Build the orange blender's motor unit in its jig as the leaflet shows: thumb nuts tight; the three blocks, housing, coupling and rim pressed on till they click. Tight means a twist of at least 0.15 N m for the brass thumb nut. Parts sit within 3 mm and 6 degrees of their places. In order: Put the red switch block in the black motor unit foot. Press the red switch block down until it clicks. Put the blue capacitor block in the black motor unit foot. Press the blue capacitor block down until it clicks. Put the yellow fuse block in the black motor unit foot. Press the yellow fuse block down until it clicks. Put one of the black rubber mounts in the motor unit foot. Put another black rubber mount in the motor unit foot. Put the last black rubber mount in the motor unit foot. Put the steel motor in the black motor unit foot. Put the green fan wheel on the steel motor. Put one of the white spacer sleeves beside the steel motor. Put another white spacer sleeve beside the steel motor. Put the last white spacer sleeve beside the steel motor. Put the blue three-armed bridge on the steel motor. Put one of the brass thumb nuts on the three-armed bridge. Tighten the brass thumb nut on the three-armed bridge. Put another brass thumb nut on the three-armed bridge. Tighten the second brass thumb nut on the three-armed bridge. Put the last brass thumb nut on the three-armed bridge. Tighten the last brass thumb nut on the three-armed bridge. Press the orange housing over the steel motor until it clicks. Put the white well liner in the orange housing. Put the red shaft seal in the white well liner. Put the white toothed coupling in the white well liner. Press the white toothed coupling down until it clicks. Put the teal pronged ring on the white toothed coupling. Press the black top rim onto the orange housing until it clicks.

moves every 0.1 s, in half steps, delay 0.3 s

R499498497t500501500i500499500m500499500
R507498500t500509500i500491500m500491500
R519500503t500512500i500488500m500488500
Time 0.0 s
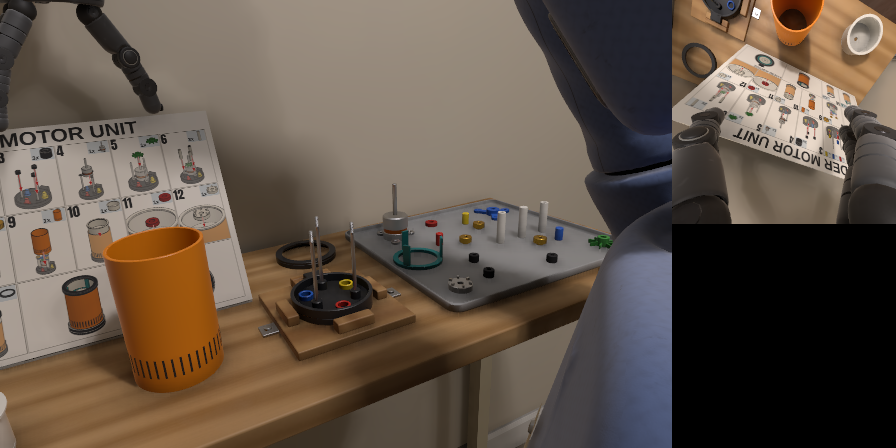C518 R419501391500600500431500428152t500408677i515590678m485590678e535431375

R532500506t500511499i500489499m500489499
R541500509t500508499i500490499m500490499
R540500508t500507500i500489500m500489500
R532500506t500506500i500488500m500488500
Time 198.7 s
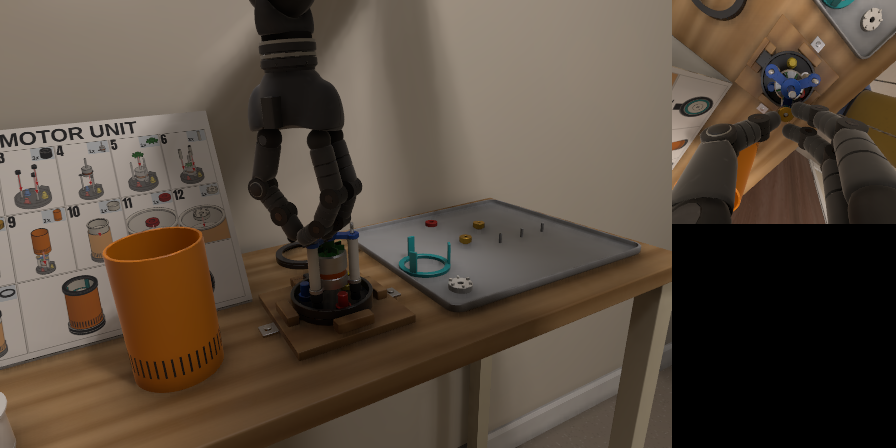C518 R487539373500600500586501448005t500485675i515519678m485506674e540403452

R498498499501594498500t500517493i500479493m500500501
R498498499502590501500t500515493i500481493m500501501
R498498499502580501500t500512495i500485495m500501501
R498498499500554500500t500505498i500494498
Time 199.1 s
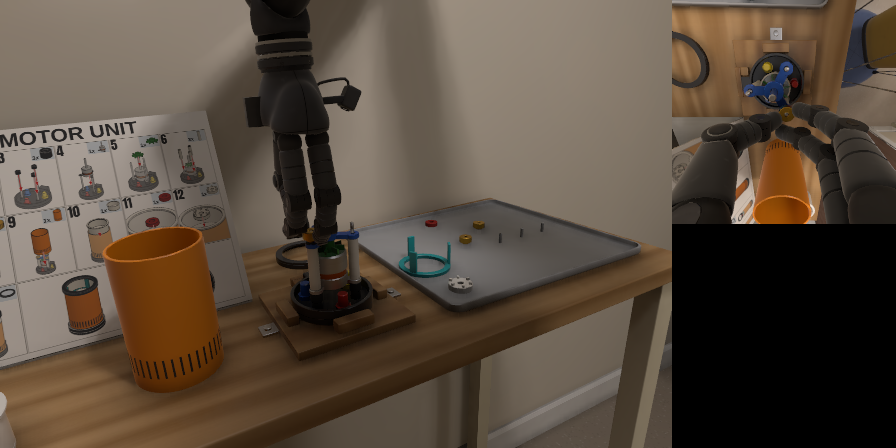C518 R486539374500600500530500405001t500486675i515519678m485499671e542407454

R500498497500524500500t500500499i500501500m500500499
R499498494502498501500t500499499i500502500m500501499e497492498
R499498492500478500500t500498500i500503500m500503500e494488495
R500498490500446500500t500500499m500503500
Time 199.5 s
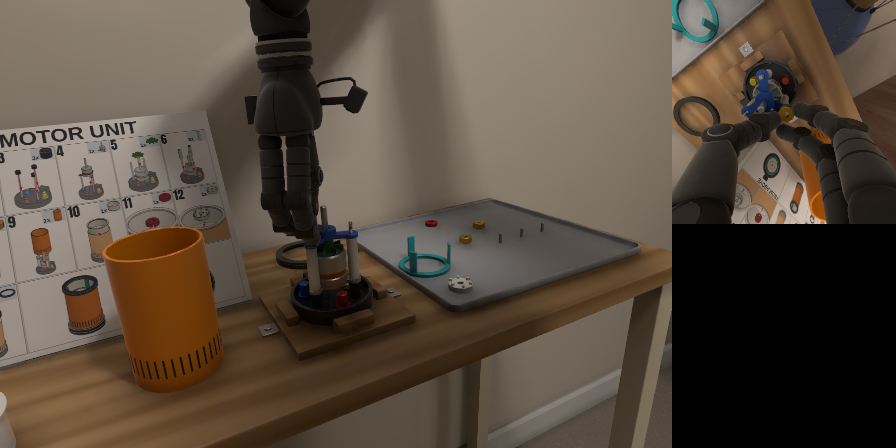C518 R486539375500600500482500402002t500485675i515519678m485500672e545412455

R501498491500418500500i500500499e495486496
R501496491500408500500i500498500e494482495
R504498491500406500500t500503499e494482495
R505498494500406500500e497480498
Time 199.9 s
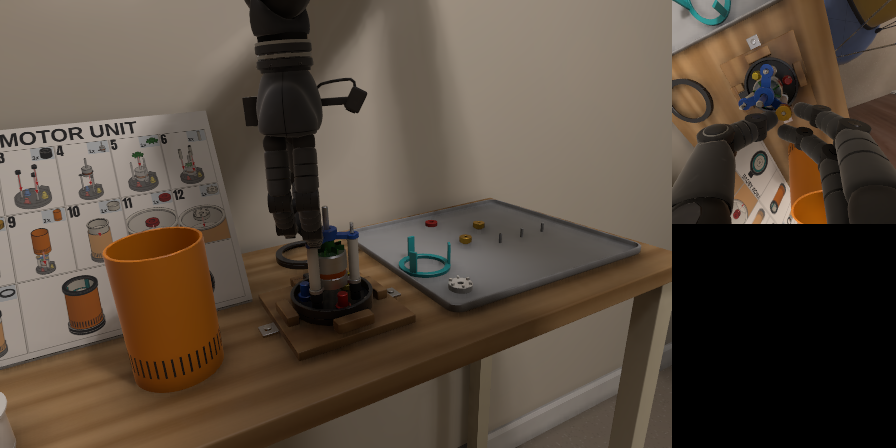C518 R486539375500600500509500400010t500480676i515522678m485503671e543410454

R503498492498406499500e497480498
R505498494498408499500e500482500
R506496495500412500500t500502499e502484501
R506498495500426500500t500497502i500498500m500512507e502486501
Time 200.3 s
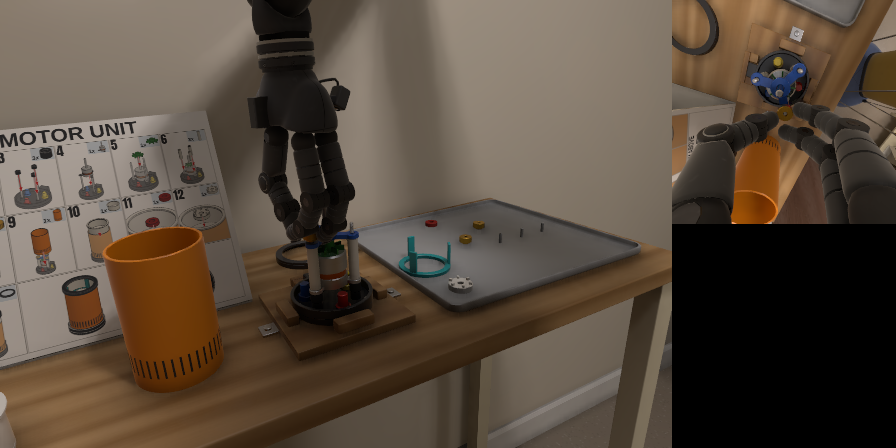C518 R487539374500600501566501425008t500482675i515520678m485503671e541405453

R504498498500456500500t500505499i500492497m500507505
Rt500517492i500482493m500496499
R500498497500508500500t500528485i500476489m500482491
R498498496500532500500t500523488i500479491m500486493
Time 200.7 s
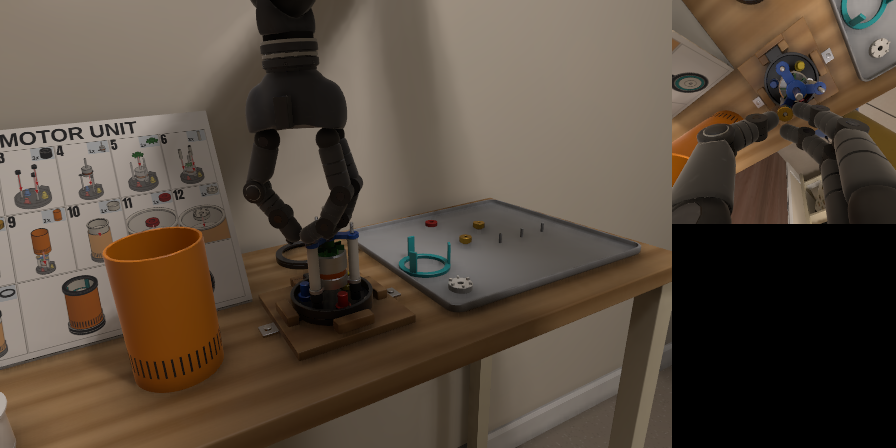C518 R488539373500600500599500485011t500481676i515520679m485509675e539401452

R497496498500562500500t500522489i500477490m500492496
R497498498502586501500t500519490m500498499e510520507
R497498498502596501500t500520491i500476490m500497499
R497496498500596500500t500518492i500477491m500498500
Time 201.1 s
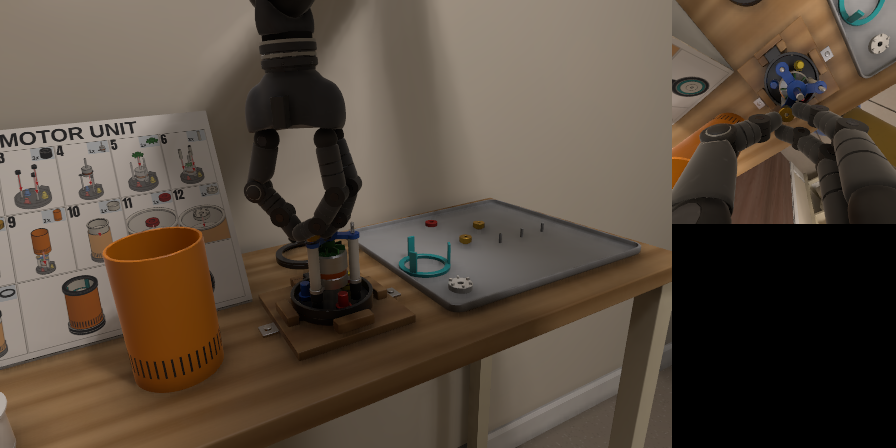C518 R487539373500600500596500471000t500486674i515519678m485498670e540402452

R497498500500596500500e513520507
R497498500500596500500t500517492i500479491m500499500
R497496500500592500500t500515493i500480492
R497498500503588500500t500514494i500481493m500501501e509520509
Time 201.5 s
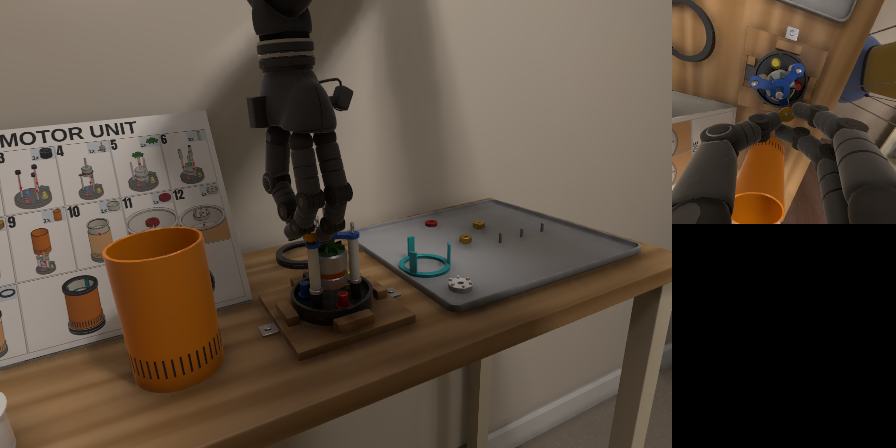C518 R487539374500600500561500421000t500486674i515519678m485499671e542406453

R498498499503568500500t500507497i500490497
R500498497500536500500t500501500i500499500m500499500
R501500496500508500500t500499500i500501500m500501500
R499498494500488500500t500498500i500503500m500503500
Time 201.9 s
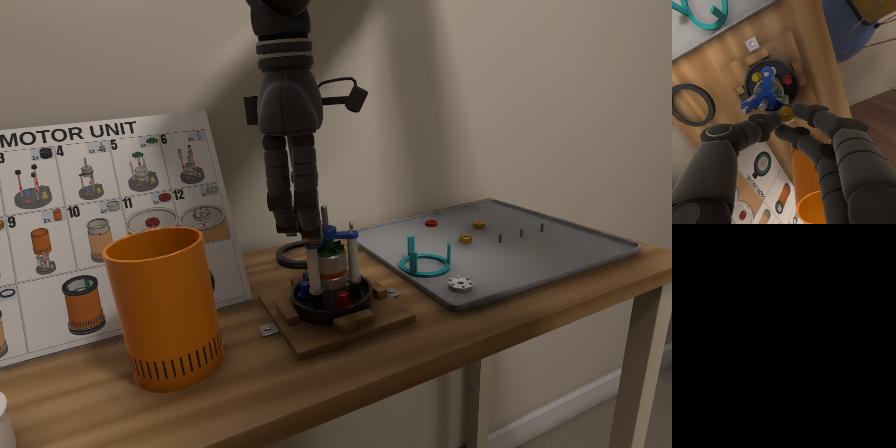C518 R486539375500600500490500401001t500485675i515519678m485499672e544410454

R500498493500462500500t500499499
R501498491500430500500i500501500e494486495
R501498491500412500500i500499500e492480494
R501496491500408500500t500502499e494480495
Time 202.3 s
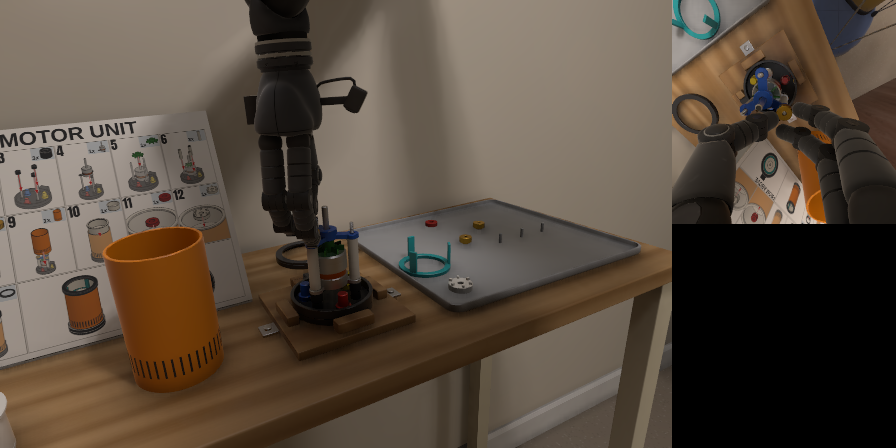C518 R486539375500600500485500401006t500482676i515520678m485500672e544411455

R504498491500406500500t500502499e495482496
R505498494498406499500e498480499
R505498494498406499500t500502499e500480500
R505498496500410500500e500480500
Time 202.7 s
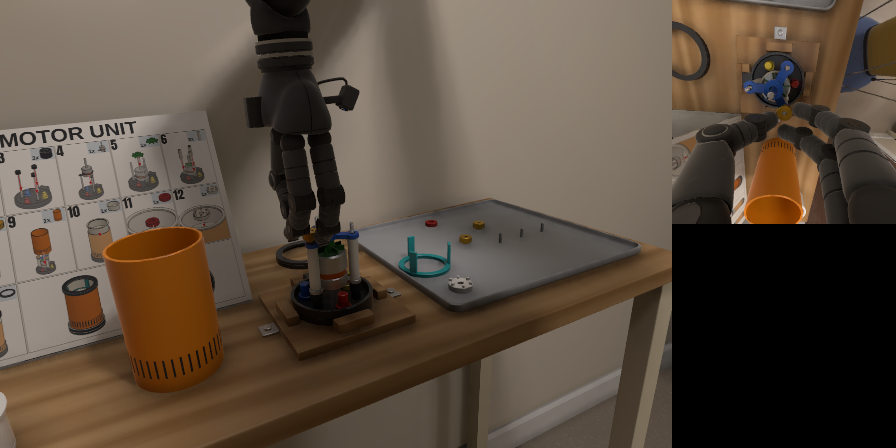C518 R487539374500600501553501415008t500481675i515521678m485502672e541407453

R505498494500418500500t500502500
R504496495500444500500
R502498497500474500500
R501498498500492500500i500499499
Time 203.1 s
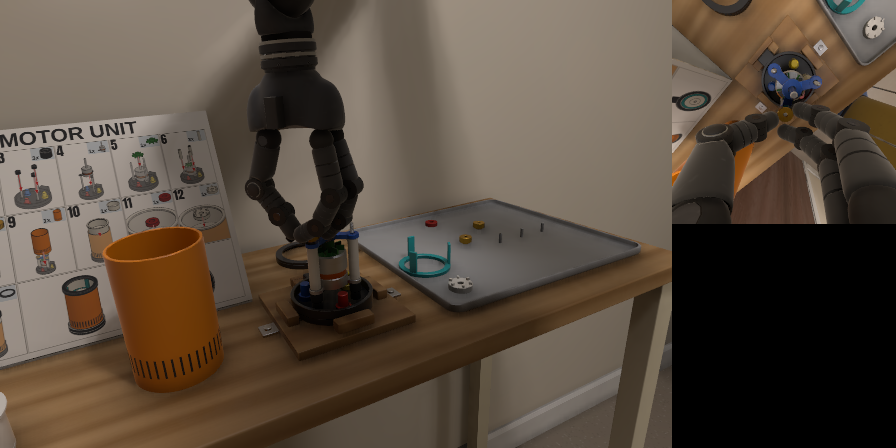C518 R488539373500600500595500470007t500482674i515521678m485502672e540402452

hold
R501498496500500500500t500502499
R501498496
Ri500499500
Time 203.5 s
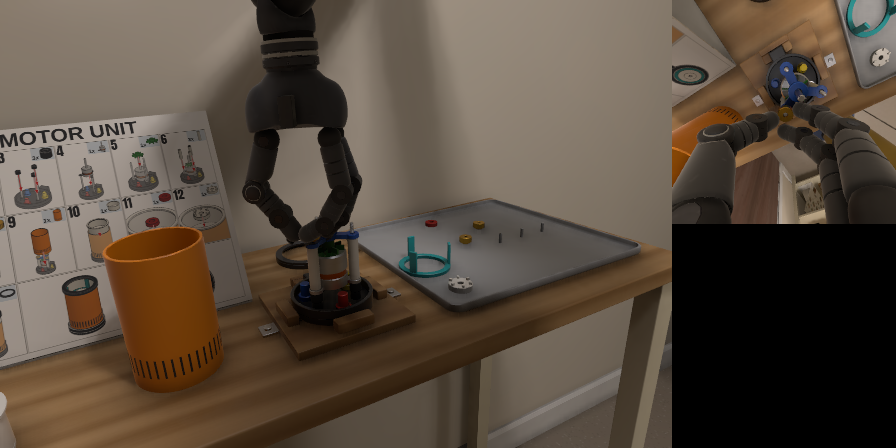C518 R488539373500600500599500489007t500482675i515520678m485502672e539401451

hold
R502498497t500499501m500510505
Rt500507498i500492497m500503503
R502498497t500512496i500489496m500498500
R501498498500510500500
R500498497500522500500t500514494i500488496m500493497
R500500497500550500500t500515494i500486495m500494498
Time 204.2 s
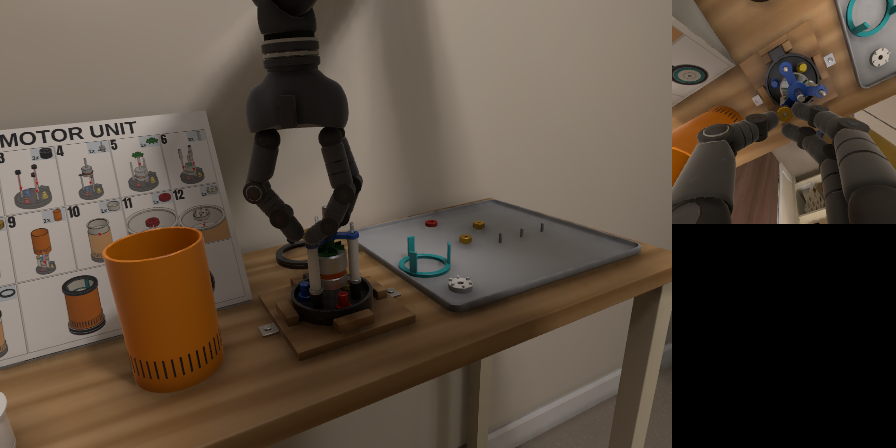C518 R488539373500600500599500489008t500483675i515518677m485507675e539401452

R498500499500578500500t500516493i500484494m500494498e510514507
R498498499501592498500t500518492i500482493m500494498
R498500499501596498500i500481493
R497500500502596501500t500516493i500482494m500497499
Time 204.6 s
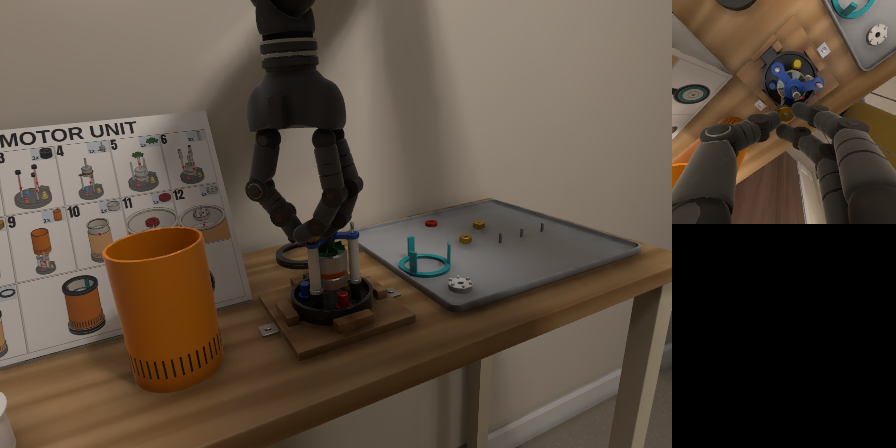C518 R488539373500600500592500462002t500485674i515519677m485500673e540403452

R499500502502596501500t500514494i500484495m500499500e516522509
R499500502500594500500t500512495i500486495m500501500
R500498500500590500500t500510496i500487496m500501501
R500500500500578500500t500507497i500491497e510518507
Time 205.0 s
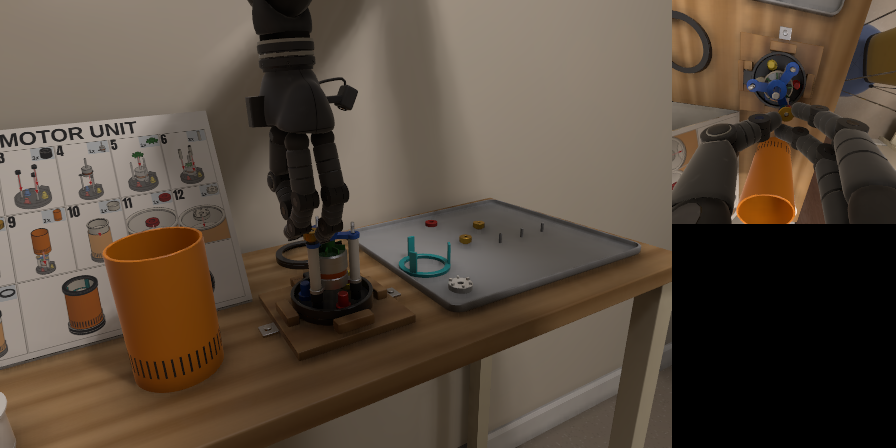C518 R487539374500600500544500410001t500485674i515519678m485498673e542407454

R500500497500550500500t500502499i500497499
Rt500499500i500501500m500500499
R501500496500494500500t500499500i500502500m500502500
R501500496500474500500t500498500i500504500m500503500
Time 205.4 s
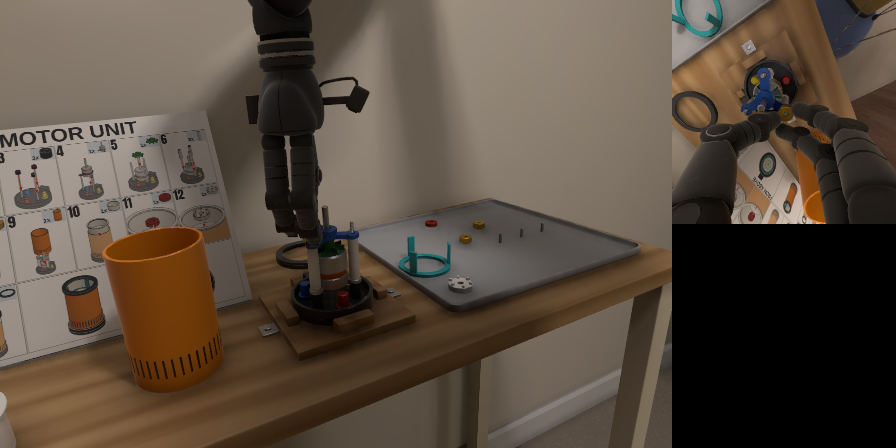C518 R487539375500600500484500401002t500484675i515519678m485499674e544410455

R500500493500442500500i500503500
R500498490500416500500t500500499i500499500e490486493
R501498491500408500500e490480493
R504496491500406500500t500502499e495480496
